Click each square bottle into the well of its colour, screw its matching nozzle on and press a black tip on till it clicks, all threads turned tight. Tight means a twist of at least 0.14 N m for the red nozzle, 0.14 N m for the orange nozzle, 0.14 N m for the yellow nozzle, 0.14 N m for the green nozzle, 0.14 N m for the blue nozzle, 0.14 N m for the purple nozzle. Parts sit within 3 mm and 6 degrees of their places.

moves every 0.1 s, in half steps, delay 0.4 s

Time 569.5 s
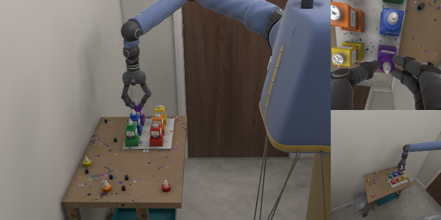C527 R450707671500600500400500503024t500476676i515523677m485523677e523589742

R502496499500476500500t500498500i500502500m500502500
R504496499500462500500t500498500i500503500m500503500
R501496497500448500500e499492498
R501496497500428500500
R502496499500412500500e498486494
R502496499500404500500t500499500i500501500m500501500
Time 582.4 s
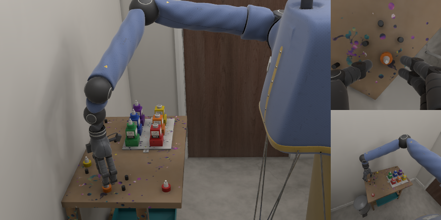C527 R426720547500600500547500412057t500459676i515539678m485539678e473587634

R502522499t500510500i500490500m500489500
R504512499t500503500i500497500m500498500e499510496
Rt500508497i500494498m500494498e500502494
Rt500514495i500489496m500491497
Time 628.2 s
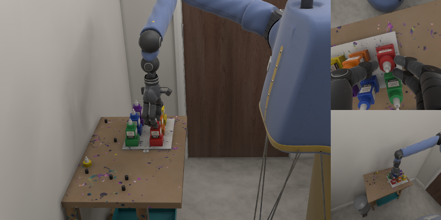C527 R473706623500600500480500402030t500473676i515526678m485525676e503579718

R499498496500402500500m500501500e501486496
R499498496500402500500i500501500
R501496496500402500500t500499500
R503498495501402502500e501488496
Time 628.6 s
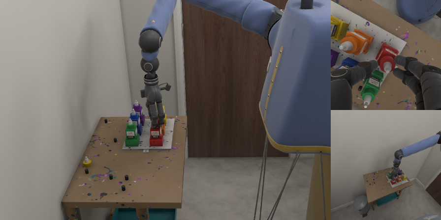C527 R472706623500600500550500413033t500471677i515527678m485527678e503576717

R501498496501402502500
R501496496500402500500e502484493
R503498495500402500500m500501501
R503496495500402500500
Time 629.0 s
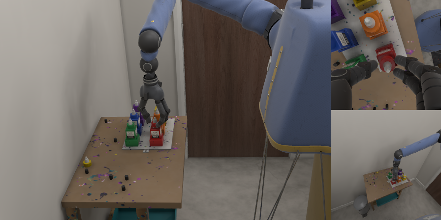C527 R472706623500600500591500459035t500471677i515528678m485527678e503574716

R503498497500402500500e501486496
R503498497500402500500
R505496496500402500500
R505496496500402500500e503486495
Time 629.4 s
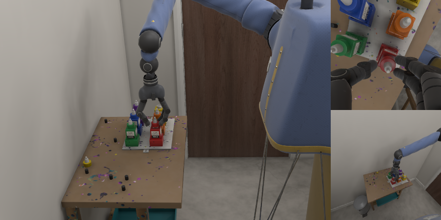C527 R472706622500600500593500538036t500470677i515528678m485528678e503570713

R506498498500402500500
R506498498500402500500e503486495
R503496497500402500500
R504496499500408500500
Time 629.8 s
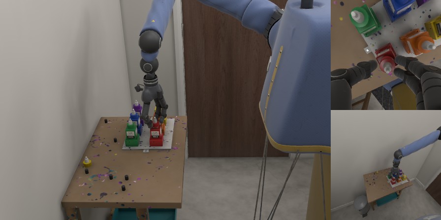C527 R472705622500600500545500589036t500470677i515528678m485529678e503566711

R504498499500418500500e501520515
R504498499500448500500
R502500499500480500500
Re501512508
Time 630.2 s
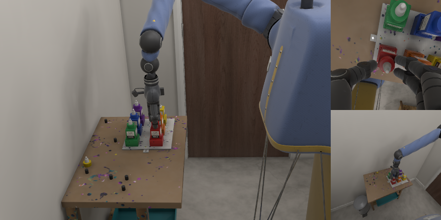C527 R473705622500600500476500597036t500470677i515528678m485529678e503563709

R501496496500500500500
hold
Rt500503500i500497500m500496500
R504498499t500505500i500495500m500494500
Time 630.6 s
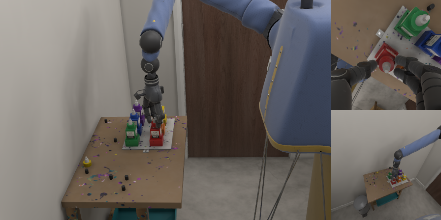C527 R473706622500600500454500589036t500470677i515528678m485529678e503565710

Rt500505500i500495500m500494500
Rt500505500i500495500m500494500
Rt500501500i500499500m500498499
Rt500505498i500496499m500495498
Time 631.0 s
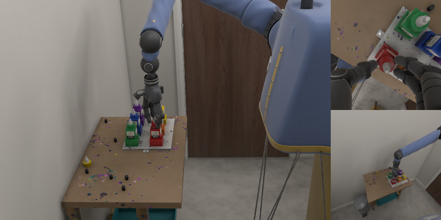C527 R473705622500600500454500589031t500472677i515526678m485526679e503566711

Rt500510496i500493497m500491496
Rt500514495i500490496m500488496
R501498497500502500500
R501500497500524500500i500490497
R501504497500550500500
R501506497500576500500e499518509
R500508500500592500500
R500506500500600500500
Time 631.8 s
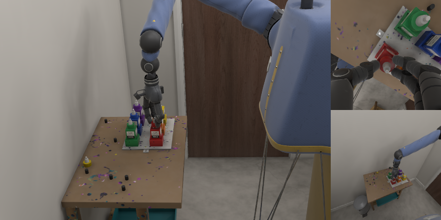C527 R473705622501600500456500590024t500476676i515523677m485523678e503567711

R500506500500600500500e498530513
R500506500500600500500
R500506500502602499500e499520509
R500506500502602499500
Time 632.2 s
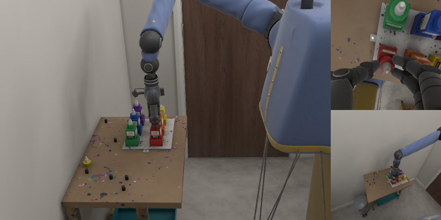C527 R473706622500600500512500599024t500476676i515522677m485523678e503570713

R502506499501602502500
R503506501501600502500e501524515
R503506501500600500500
R503506501500602500500e501520510
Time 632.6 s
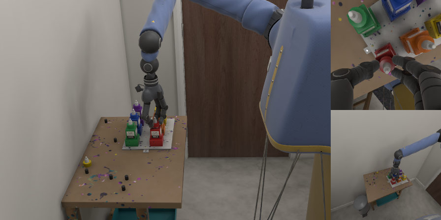C527 R472706622501600500575500566024t500476676i515522677m485523678e502574715

R503506501500602500500
R503506501500600500500
R503506501502600499500e499522509
R504506501502602499500
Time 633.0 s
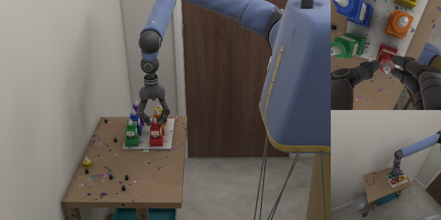C527 R472706623500600499600500499024t500476676i515522677m485523678e503577717

R504506499502602499500e498518507
R504506499500602500500
R504506499500600500500e501520508
R504506499500600500500
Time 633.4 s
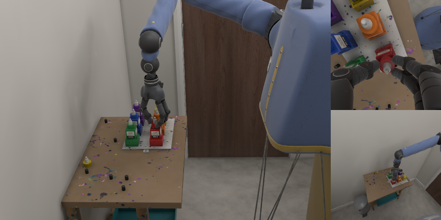C527 R472706623500600500574500433024t500476676i515522677m485523678e503581718

R504506499502600499500e497520505
R504506499502602499500
R505506496500602500500e499518504
R505506496500600500500
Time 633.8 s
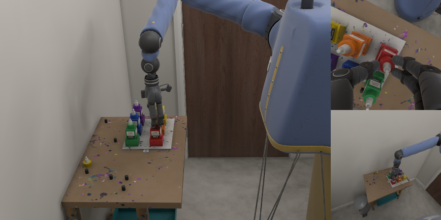C527 R473706623500600499510500401024t500476676i515522677m485523678e503583719

R503506497500594500500e500486494
R503506497500586500500e499480492
R503504497500558500500
hold
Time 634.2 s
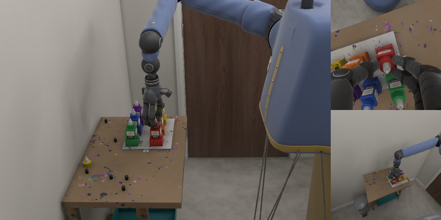C527 R473706623500600500449500414024t500476676i515522677m485523678e502585720

R502506499500506500500
hold
hold
R504502499t500511496i500492498m500491498
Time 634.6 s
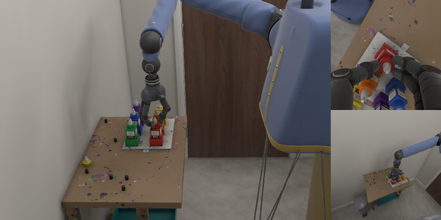C527 R473707623500600500409500458024t500476676i515522677m485523678e502583719

R501498497502498499500t500505498i500497499m500496499
R501496497502488499500t500499500i500501500m500501500
R501496497500476500500t500498500i500502500m500502500e505492503
R502496499500462500500t500497500i500503500m500503500
R502496499500448500500m500503500
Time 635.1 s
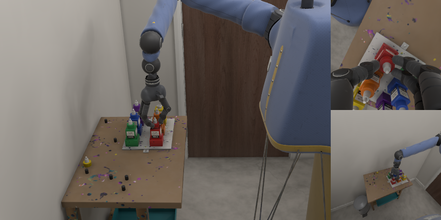C527 R473706623500600500409500459024t500476676i515523677m485523678e502582718

R502496499500428500500i500502500
R502496499500412500500e503492501
R499498498500404500500t500499500m500501500
R499498498500402500500i500501500m500501500e503484497
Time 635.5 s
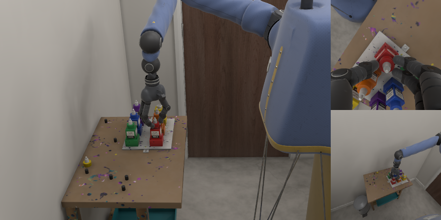C527 R473706623500600500419500441030t500473676i515526678m485525678e503581718

R499498498500402500500i500501500m500501500
R501496497500402500500t500499500m500501500
R501498497500402500500i500501500e502490499
R499498498500402500500
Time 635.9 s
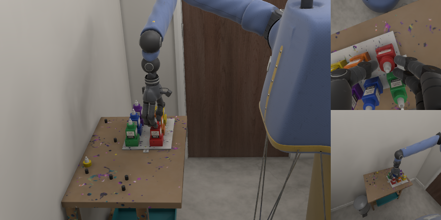C527 R473706623500600500471500404033t500471676i515527678m485527678e503578717

R499496498501402502500
R501498497500402500500e501490497
R501498497500400500500
R501498496500400500500e500488494
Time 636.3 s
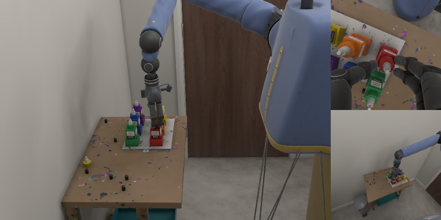C527 R473706623500600500541500409035t500471676i515528678m485528678e503575716

R501498496501402502500
R501496496500402500500e502482493
R503496495500402500500
R503498495500402500500
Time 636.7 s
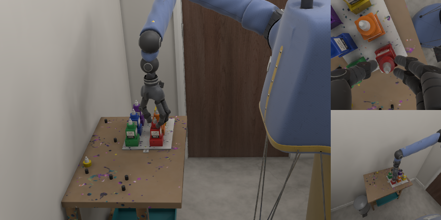C527 R472706623500600500591500459035t500470676i515528678m485528678e503572715

R503498497500402500500e501488496
R501498497500402500500
R503496495500402500500e502482493
R505498496500402500500
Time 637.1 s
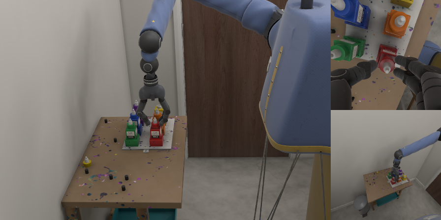C527 R472706623500600500598500520035t500470676i515528678m485528678e503569713

R505496496498402501500e504484494
R503498497500400500500
R504498499500402500500
R503498497500408500500e499526517
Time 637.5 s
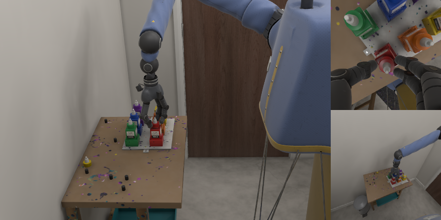C527 R472706622501600500560500580035t500470676i515528678m485528678e503566711

R504496499500418500500
R504498499500448500500
R501496497500480500500
R503498497500496500500
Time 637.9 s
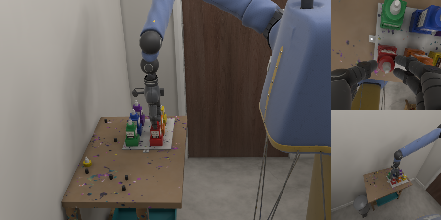C527 R473706622500600500484500599035t500470676i515528678m485528678e503564709

hold
R501498497t500502500i500497500m500497500
Rt500504500i500496500m500495500
Ri500496500
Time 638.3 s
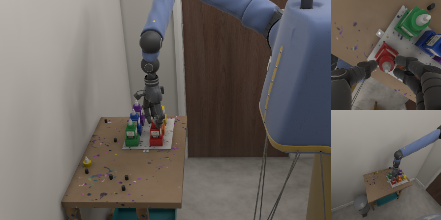C527 R473706622500600500454500589035t500470676i515528678m485528678e503565710

Rt500504500i500496500m500495500
Rt500504500i500496500m500499500
Rt500499500i500499500
Rt500504499i500497499m500496499
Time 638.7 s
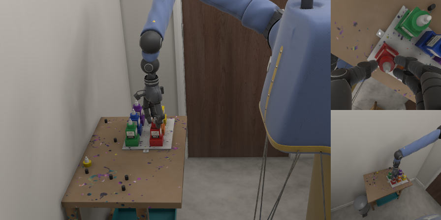C527 R473706622500600500454500589031t500472676i515526678m485526678e503565710

Rt500509497i500494498m500491497
R503498497500504500500i500493498
R501500497500524500500t500509497i500493498
R501504497500550500500m500492498
R501506497500576500500t500509497i500493498m500491498
R502506499500592500500t500511496i500491497m500490497e499522511
R502506499500598500500t500512496i500490497m500489497
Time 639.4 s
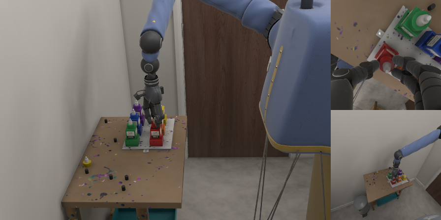C527 R473706622501600500455500589025t500476676i515523678m485523678e503565710

R502506499500600500500
R500506500500602500500e499524511
R502506499500602500500
R502506499502602499500
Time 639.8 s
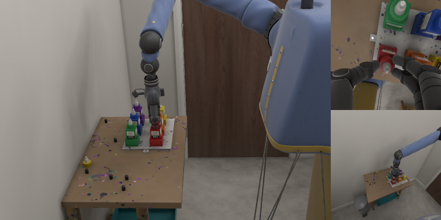C527 R473706622500600500512500599024t500476676i515522677m485522678e502569712

R502506499502602499500
R502506499500600500500e499522511
R502506499500600500500
R502506499500602500500
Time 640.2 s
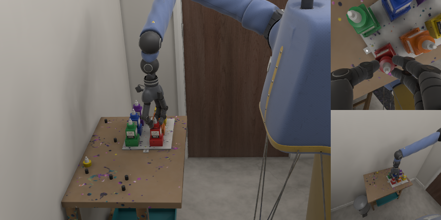C527 R472707622500600499569500573024t500476676i515522677m485522678e503572714

R503506501500602500500e501524510
R503506501500600500500
R502506499502600499500
R504506499502602499500e498522507
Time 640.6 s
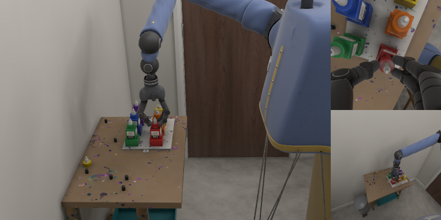C527 R472707623500600499600500509024t500476676i515522677m485522678e502575716

R504506499502602499500
R504504499500600500500e501522508
R504506499500600500500
R504506499500602500500e500520506
